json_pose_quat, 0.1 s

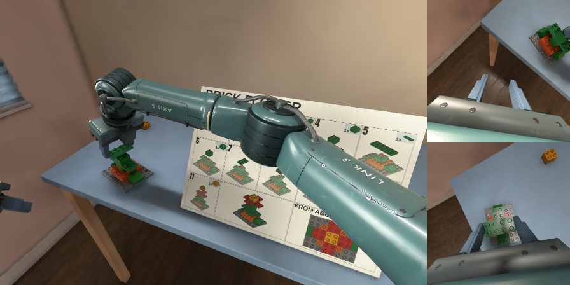R 594 151 102, 35 29 -89, 66 -75 1, 63. L 435 330 92, 48 -4 -88, -8 -100 0, 46. Base. Head -11 35. Camera 116 -17 422, 80 -16 -57, -20 -98 0
{"right": {"position": [0.594, 0.151, 0.102], "rotation": [0.078, -0.910, -0.342, -0.222], "gripper": 0.063}, "left": {"position": [0.435, 0.330, 0.092], "rotation": [0.010, 0.968, -0.040, 0.246], "gripper": 0.046}, "base": [0.000, 0.000, 0.000], "head": [-0.199, 0.612]}

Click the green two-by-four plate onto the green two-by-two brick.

{"right": {"position": [0.594, 0.152, 0.095], "gripper": 0.053}, "head": [-0.197, 0.611]}
